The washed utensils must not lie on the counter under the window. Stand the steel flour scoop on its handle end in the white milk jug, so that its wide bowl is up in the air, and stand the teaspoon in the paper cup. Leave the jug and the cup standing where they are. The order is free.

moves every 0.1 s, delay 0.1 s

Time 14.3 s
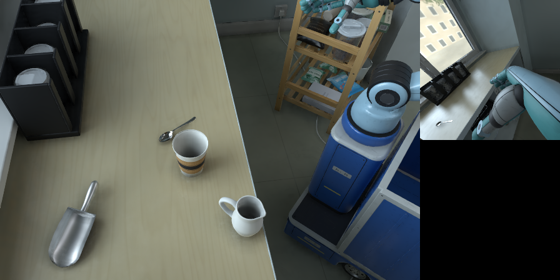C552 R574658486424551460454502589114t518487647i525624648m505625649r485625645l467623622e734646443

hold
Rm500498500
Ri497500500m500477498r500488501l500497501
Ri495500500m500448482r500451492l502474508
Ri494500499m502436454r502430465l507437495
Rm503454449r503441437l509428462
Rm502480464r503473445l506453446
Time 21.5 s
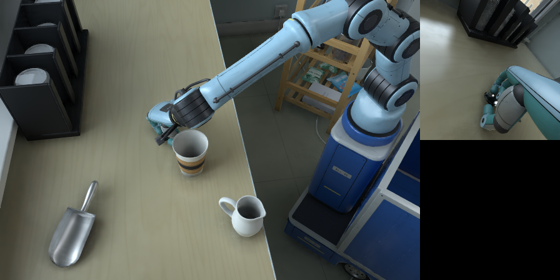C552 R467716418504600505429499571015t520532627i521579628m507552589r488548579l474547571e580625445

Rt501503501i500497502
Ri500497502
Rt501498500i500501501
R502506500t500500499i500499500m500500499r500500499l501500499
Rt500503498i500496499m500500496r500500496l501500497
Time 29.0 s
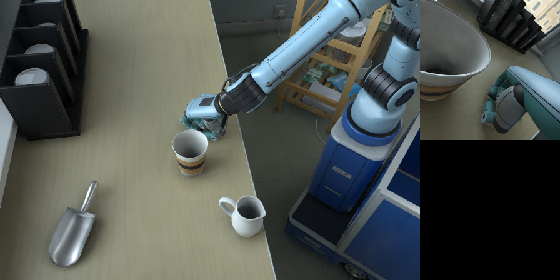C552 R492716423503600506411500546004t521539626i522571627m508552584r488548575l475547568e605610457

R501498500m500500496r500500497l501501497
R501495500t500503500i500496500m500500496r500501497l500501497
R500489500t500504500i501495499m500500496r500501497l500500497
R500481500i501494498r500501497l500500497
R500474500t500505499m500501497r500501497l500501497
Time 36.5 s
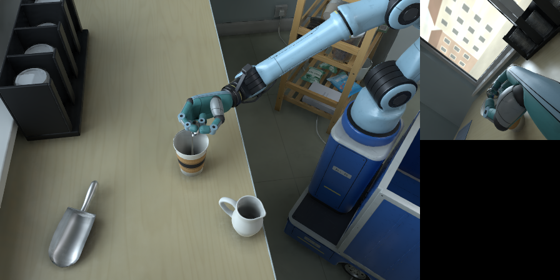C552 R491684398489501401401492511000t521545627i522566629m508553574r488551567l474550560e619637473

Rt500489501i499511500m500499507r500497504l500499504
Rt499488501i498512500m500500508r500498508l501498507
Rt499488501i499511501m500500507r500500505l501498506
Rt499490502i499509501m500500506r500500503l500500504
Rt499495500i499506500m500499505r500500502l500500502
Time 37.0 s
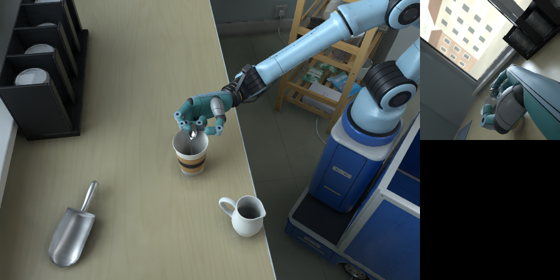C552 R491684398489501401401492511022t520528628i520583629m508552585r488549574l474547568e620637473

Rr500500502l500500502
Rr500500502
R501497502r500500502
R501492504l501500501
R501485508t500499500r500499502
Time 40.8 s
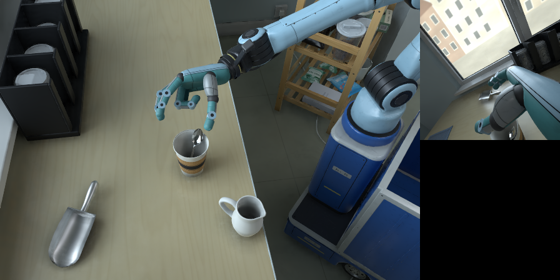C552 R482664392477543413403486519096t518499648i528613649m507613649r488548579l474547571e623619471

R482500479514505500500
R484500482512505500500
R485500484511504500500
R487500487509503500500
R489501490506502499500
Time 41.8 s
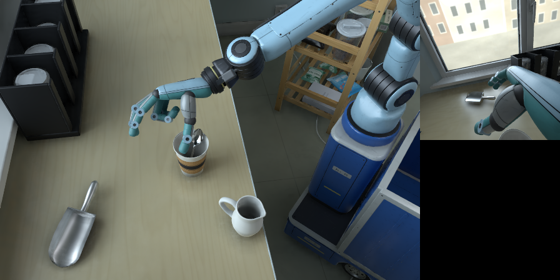C552 R470666380469566432405480524096t518499648i528613649m507613649r488548579l474547571e608603460

R492500492504502500500
R492501493505501500500
R486502488507502499500
R473504477512503499500
R461509466516504499500
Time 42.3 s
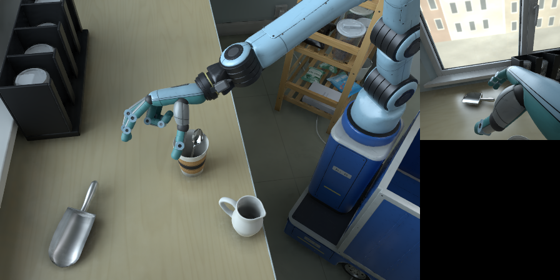C552 R465667376466571438406477525096t518499648i528613649m507613649r488548579l474547571e602604455

R453513459517504499500
R450515461515504500500
R448517463513504501500
R448521465512503502500
R449523468511502502500
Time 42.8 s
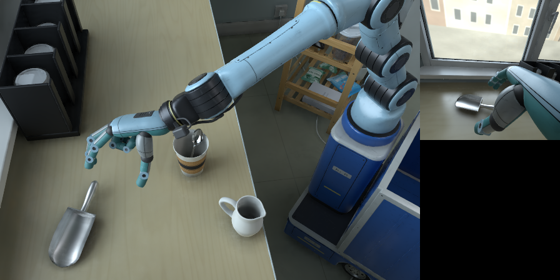C552 R444674359464584459407472524096t518499648i528613649m507613649r488548579l474547571e581622436

R453526472511502502500
R459525477509502502500
R467522483508502503500
R476516489506501502500
R486510494504501502500
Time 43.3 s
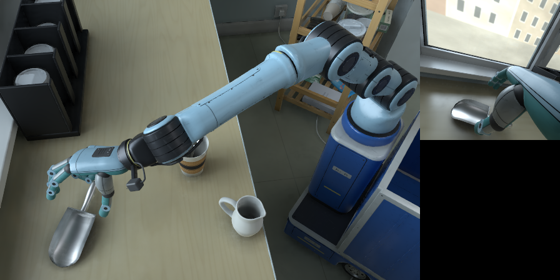C552 R424686348461589474408466522096t518499648i528613649m507613649r488548579l474547571e564644422

R493504497
hold
hold
hold
R499505498500499499500
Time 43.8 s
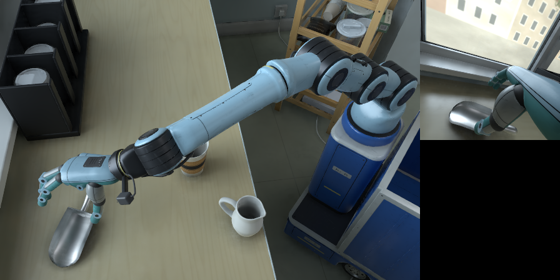C552 R422687347460588476409465522096t518499648i528613649m507613649r488548579l474547571e563647421

R497510495500499497500
R494520491500498494500
R492527489500498492500
R492531489500498492500
R493531491500498493500
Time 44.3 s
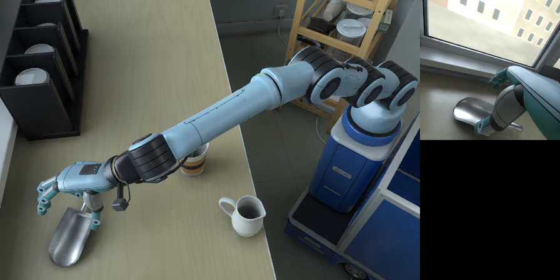C552 R421695344468591475406472520096t518499648i528613649m507613649r488548579l474547571e557658418

R496527494
R498524497500499498500
R500518499500500499500
R500512500
R500505500
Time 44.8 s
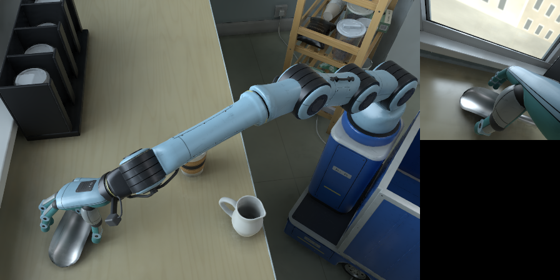C552 R419707342473593475404477518096t518499648i528613649m507613649r488548579l474547571e554664416

hold
hold
Rt500502500i500496500m500497500
Rt500504500i500495500m500495500
Ri500495500
Rt500504500i500495500m500495500
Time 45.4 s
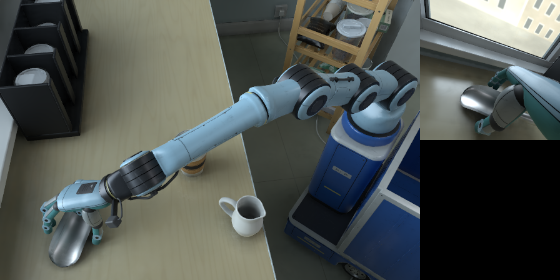C552 R419707342473593475404477518089t518502648i528608649m507609649r488548579l474547571e554664416

Rt500504500i500495500m500495500
Ri500495500m500495500
Rt500504500i501495500m500495500
Rt500504500i501495500m500495500
Ri500495500m500495500
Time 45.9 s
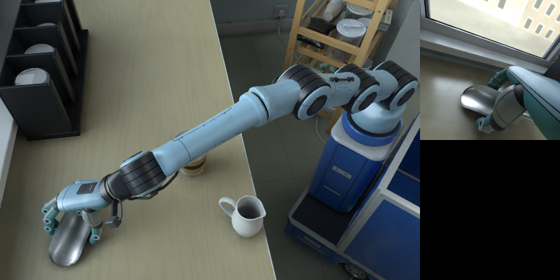C552 R419707342473593475404477518076t518507648i528601649m507602649r488548579l474547571e554664416

Rt500504500i500495500m500495500
Rt500504500i500495500m500495500
Rt500504500i500495500m500495500
Rt500499500i499500500m500495500
Ri500501500m500495500
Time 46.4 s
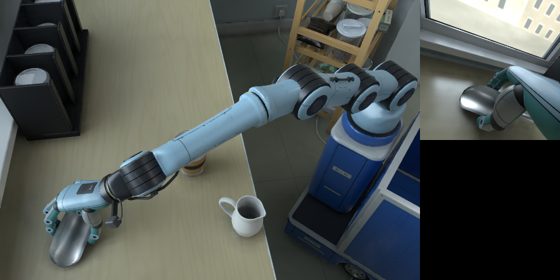C552 R419707342473593475404477518068t518508648i528597649m507593650r488548579l474547571e554664416

Rt500504500i500498500m500499500
Rt500514500i500493500m500496499r500500497l501500498
Rt501523498i499489499m500493498r500500496l501500497
Rt501523498i499489499m500490498
Rt501523497i499487498m500488497r500500496l501501497
Rl501501497
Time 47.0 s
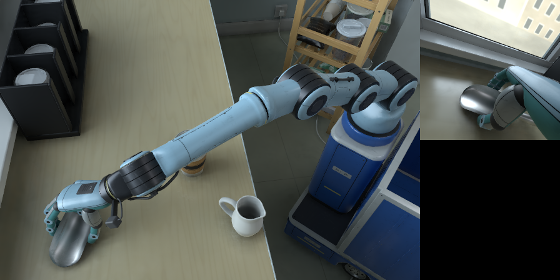C552 R419707342473593475404477518063t518513648i528595649m507593649r488548574l475547568e554664416

R501498501r500500497
R501496501r500501497l500500497
R502491501
R503486502t502523498i499488499r500501497l500500497
R505478503
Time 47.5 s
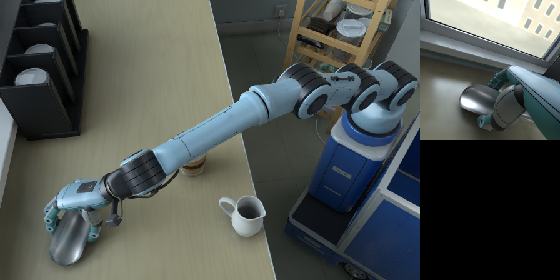C552 R420705342473593475404477518063t518512648i528595649m507593649r488548570l475548563e555662416

R507472504r500501497l500501498
R509468505
R511465506
R511467506r499502499l500501499
R509474505
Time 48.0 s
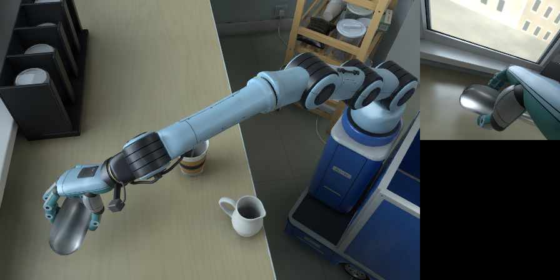C552 R424691344473593475404477518063t518513648i528595649m507593649r488550567l474549561e558654419

R506483503
hold
R501497501
hold
hold
hold
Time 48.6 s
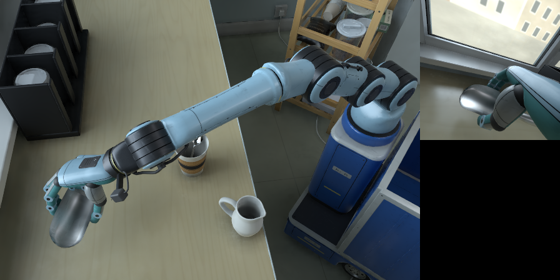C552 R425687345473593475404477518063t518513648i528595649m507593649r488551567l474550561e559652420

R503496500498500501500
R507492501496501502500
R514486502493502504500
R519481503490503506500
R527474503487504507500
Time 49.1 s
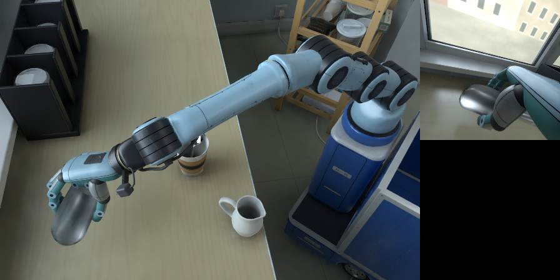C552 R429683345468589468406475522063t518513648i528595649m507593649r488551567l474550561e565642423

R534471504484505508500
R540470504483506509500
R544470504482506509500
R546471503482505509500
R547473504482505509500
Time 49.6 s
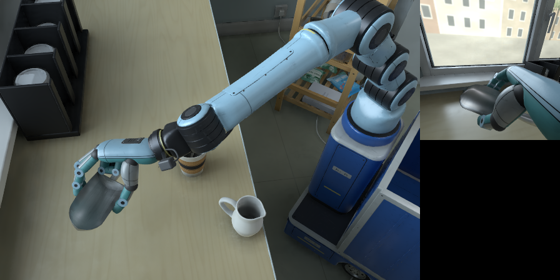C552 R446669347454573450412470538063t518513648i528595649m507593649r488551567l474550561e585621433

R549475504482505509500
R551476503481506509500
R552477503481506510500t503522497
R553479503481506510500
R553481503481506510500e535481512
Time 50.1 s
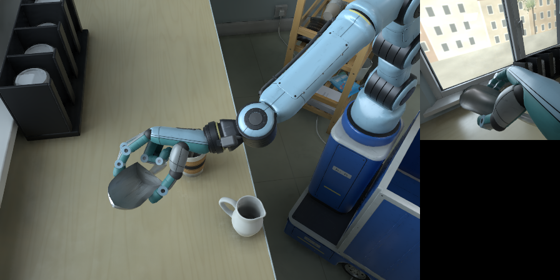C552 R468657348440548436421471554063t519513648i528595649m507593649r488551567l474550561e603609441

R553482503481506510500e532483510
R552485502481506510500
R552487501481506510500
R551490501481506510500
R550492501481506510500
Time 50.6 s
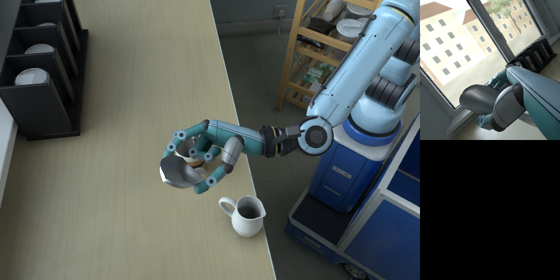C552 R492650350429518432430479568063t519513648i528595649m507592649r488551567l474550561e617603444

R548494501481506510500
R546497501481506510500
R543500501481506510500
R540502500481506510500
R534504500483505509500
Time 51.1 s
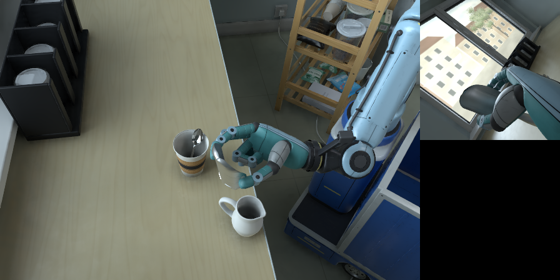C552 R513647351423488438439491578063t519513648i528595649m507592649r488551567l474550561e622603441

R528504499486505508500t501522498
R519504499490504506500
R512503499493503504500
R506501500
R503500500498501501500
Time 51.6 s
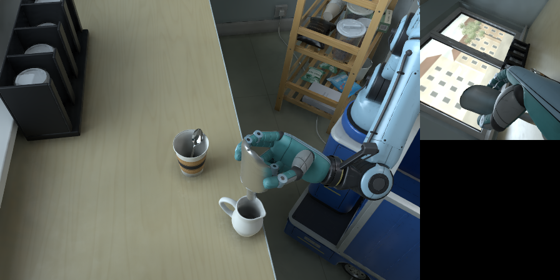C552 R522648352421472445443499582063t518513648i528595649m507592649r488551567l474550560e623605436

hold
hold
R500504500499500501500
R500508501498500502500
R501516502498500503500
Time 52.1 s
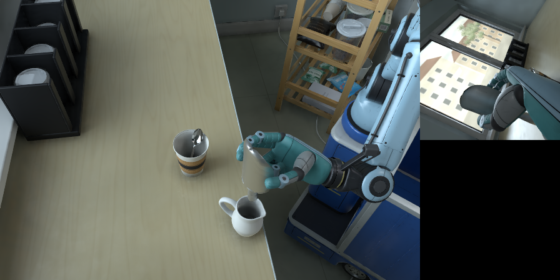C552 R522649352421471446443499582063t518513648i528595649m507592649r488551567l474550560e623606435

R502523502497500503500
R502530502497500503500
R501534501
R501536501
R500536500
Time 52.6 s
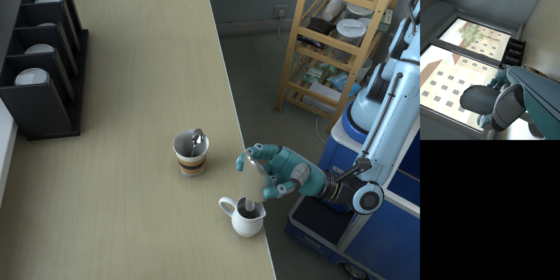C552 R522662352423466447443500582063t518513648i528595649m507592649r488551567l474550560e619611427

R500532500
R500528500
R500521500
R500515500
R500510500
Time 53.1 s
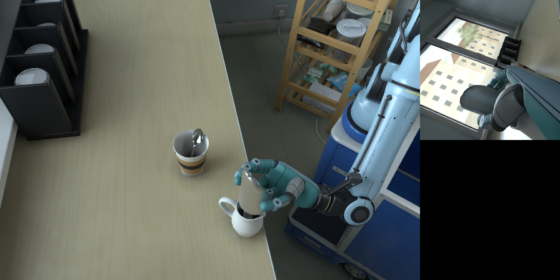C552 R522674352423466447443500582063t518513648i528595649m507592649r488551567l474550560e615616420

R500506500
hold
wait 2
R500500500t501517499i499490499m500492498
Rt500506500i500497500m500497500
Rt500499500i500501500m500501500
